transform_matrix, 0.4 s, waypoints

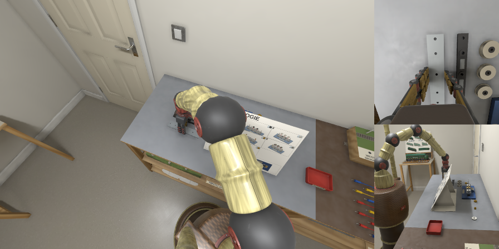R 352 573 22, 0 -1 -100, 94 33 0, 43. Base. Camera 25 246 885, 36 33 -87, 68 -73 0
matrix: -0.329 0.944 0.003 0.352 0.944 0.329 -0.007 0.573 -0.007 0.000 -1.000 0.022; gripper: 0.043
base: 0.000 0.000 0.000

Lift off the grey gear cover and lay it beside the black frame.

matrix: -0.329 0.944 0.002 0.351 0.944 0.329 -0.007 0.573 -0.008 -0.001 -1.000 0.021; gripper: 0.059
